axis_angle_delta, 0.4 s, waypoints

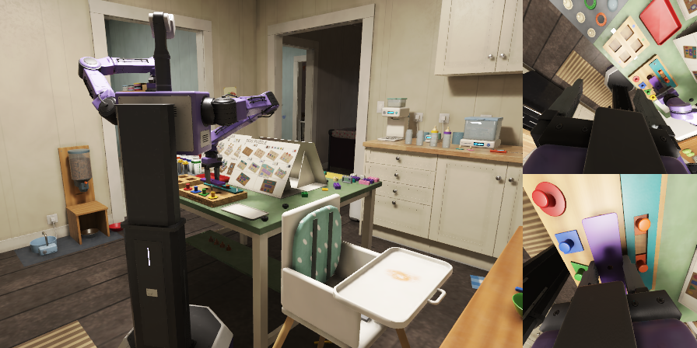R 336 -90 91, 0 0 -100, 82 -57 0, 45. L 475 254 460, 0 0 -100, 0 -100 0, 94. Base. Camera -1243 -643 504, 96 18 -22, 19 -98 0

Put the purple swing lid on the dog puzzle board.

right position: 0.1 0.8 -0.1; rotation: 0.91 -0.37 -0.18 0.4; gripper: 3.5
left position: 0.0 -0.1 0.0
base: 0.0 0.0 0.0
